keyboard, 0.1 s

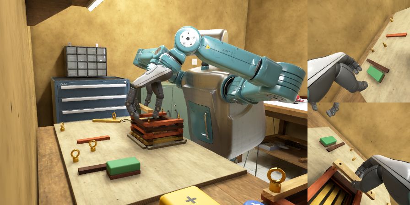R -45 170 898, 0 100 1, -89 0 -46, 17, tips 16 31 124, 21 63 125, 4 63 125. L -20 141 613, 0 100 0, 99 0 12, 36, tips 15 -22 124, 21 -73 125, 4 -72 126. Base. Camera 338, 0 18 98, 100 -1 0

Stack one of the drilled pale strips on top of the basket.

R> f1 x14
